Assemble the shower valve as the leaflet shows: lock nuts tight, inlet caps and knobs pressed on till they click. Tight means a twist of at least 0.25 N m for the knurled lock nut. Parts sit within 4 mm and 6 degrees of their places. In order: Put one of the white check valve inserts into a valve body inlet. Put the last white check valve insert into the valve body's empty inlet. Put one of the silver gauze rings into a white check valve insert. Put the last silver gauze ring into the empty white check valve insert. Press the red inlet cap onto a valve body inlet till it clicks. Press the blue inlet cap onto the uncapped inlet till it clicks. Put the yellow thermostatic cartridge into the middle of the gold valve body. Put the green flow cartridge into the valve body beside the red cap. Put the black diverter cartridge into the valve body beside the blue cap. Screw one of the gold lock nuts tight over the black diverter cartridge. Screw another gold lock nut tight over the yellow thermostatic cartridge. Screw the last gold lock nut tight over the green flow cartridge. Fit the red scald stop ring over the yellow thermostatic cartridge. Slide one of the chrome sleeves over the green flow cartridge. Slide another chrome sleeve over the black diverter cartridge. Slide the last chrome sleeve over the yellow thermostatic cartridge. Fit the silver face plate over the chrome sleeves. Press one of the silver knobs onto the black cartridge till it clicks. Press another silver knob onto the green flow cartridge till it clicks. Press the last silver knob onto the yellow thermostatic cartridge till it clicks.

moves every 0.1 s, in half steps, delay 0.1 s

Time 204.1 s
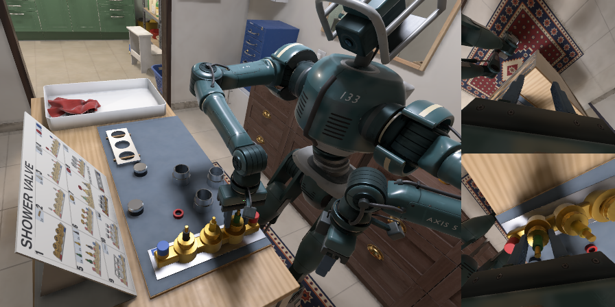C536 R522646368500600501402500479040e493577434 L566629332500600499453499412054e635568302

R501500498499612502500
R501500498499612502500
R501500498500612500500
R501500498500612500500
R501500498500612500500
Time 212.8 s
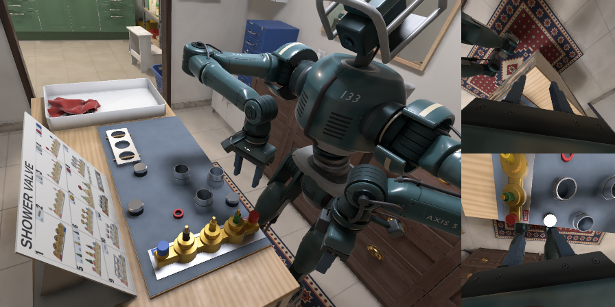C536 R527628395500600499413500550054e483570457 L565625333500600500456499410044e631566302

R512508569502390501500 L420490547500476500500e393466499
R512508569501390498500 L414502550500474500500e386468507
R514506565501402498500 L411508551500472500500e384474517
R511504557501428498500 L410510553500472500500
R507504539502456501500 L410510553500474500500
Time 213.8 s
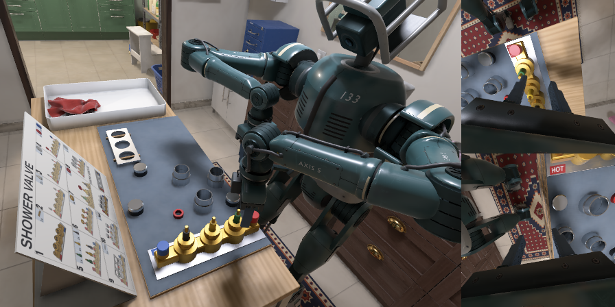C536 R532630416499600501416500446054e481572471 L521626358500600500499500400044e580558313

L409510550499472502500
L408510552499474502500
L411512551502474501500e433514574
L411514551502474501500
L419528544499476502500
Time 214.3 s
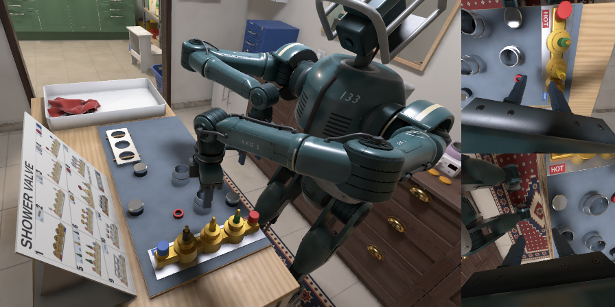C536 R532630416499600501415500447054e481572471 L497629373500600500524500403044e559562332

L434546536499478502500
L454562524499478502500
L474570511499478502500
L489566503499484502500
L496548498499492502500
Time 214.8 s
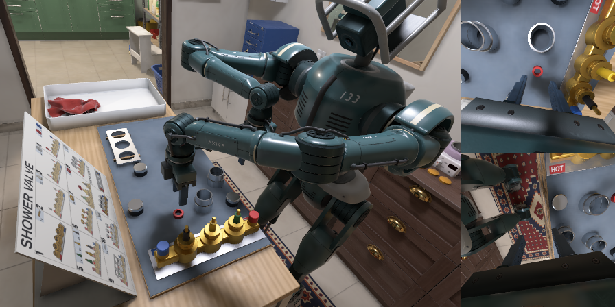C536 R532630416499600501415500447054e481572471 L482641382500600500544500410044e548572348

L499526497e497508501
hold
hold
hold
hold
L500500500
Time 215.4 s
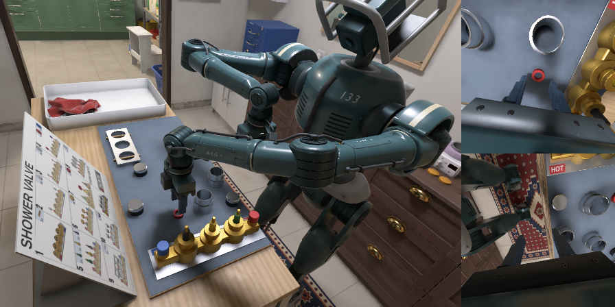C536 R532630416499600501415500447054e481572471 L482648382499600500548500412044e547575349

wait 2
L500516500
L502532501
L502540501
L500536500
L500528500
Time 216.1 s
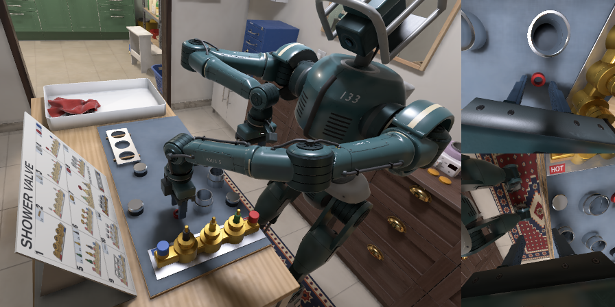C536 R532630416499600501415500447054e481572471 L482654382500600500548500412044e547579350

L501518498500500500478
L500508500
L500504500
hold
hold
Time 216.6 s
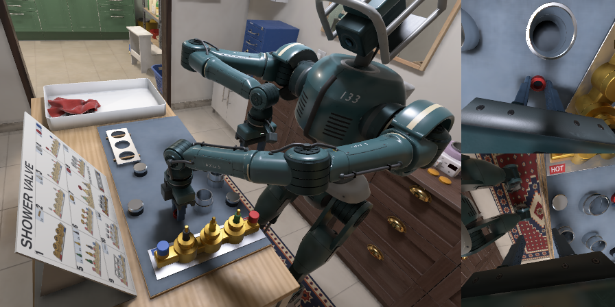C536 R532630416499600501415500447054e481572471 L482658382500600500548500412028e547581351

hold
L500474500500500500494
L501446498
Re499500502 L505426496e505450482
R497500501500498500510 L509424491e508448480
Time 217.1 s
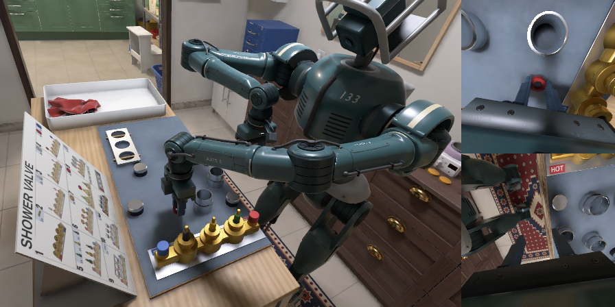C536 R532630416499600501415500447054e481572471 L482650381499600500548500412027e548578349

R483500503498482499500 L518428482e516452468
R464500504498464499500 L529436474e525458456
R454504506500444500500 L542444463e532458447
R451512508500430500500 L551452454e544462437
R451518508500424500500 L561458442e554464431
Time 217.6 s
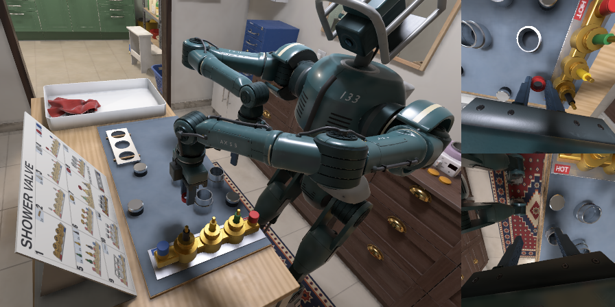C536 R524631417500600500436500423064e481573477 L490633375499600499547500412027e553566339

R453522508500424500500e503506538 L569464436e561468430
R454524506500422500500e504504531 L564478441e559478438
R454526506500422500500 L551494452
R461532507500424500500 L533512472
R466536505500430500500 L515518488
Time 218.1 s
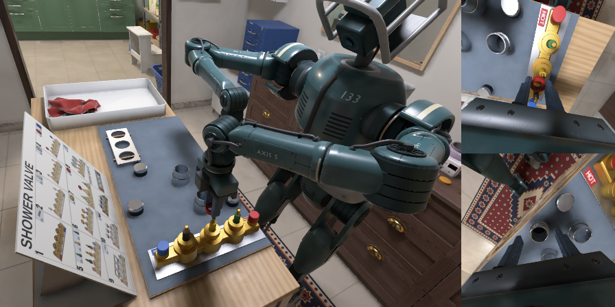C536 R512637419500600500501500400064e482575487 L505627360499600500548500412027e568559323

R478534504500450500500 L505514496
R489526503500474500500 L501506498
R497514501
hold
hold
